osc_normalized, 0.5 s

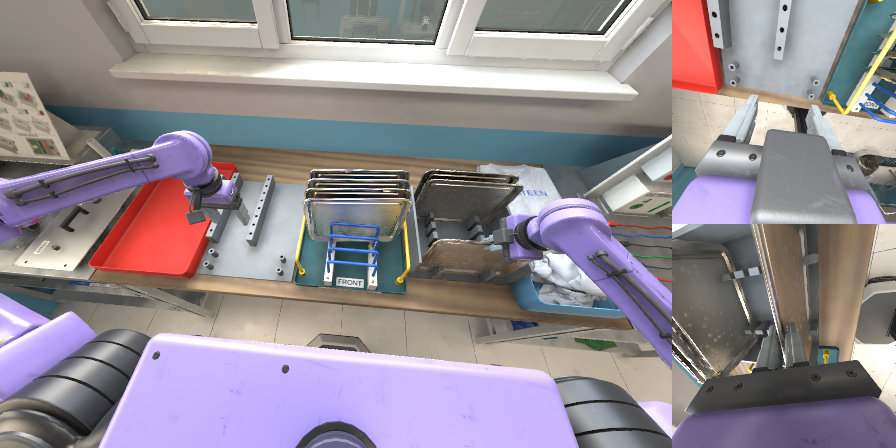R 415 -373 1008, 31 0 -95, -95 -1 -31, 11. L 419 310 1040, 0 0 -100, -1 -100 0, 70. Base. Head 5 58. Camera 119 6 1530, 53 5 -85, 9 -100 0

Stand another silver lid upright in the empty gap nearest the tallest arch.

[0.001, -0.003, 0.478, 0.000, 0.000, 0.000, 1.00, 0.000, 0.000, 0.000, 0.000, 0.000, 0.000, -0.49, 0.000, 0.000, 0.000, 0.000, 0.000]
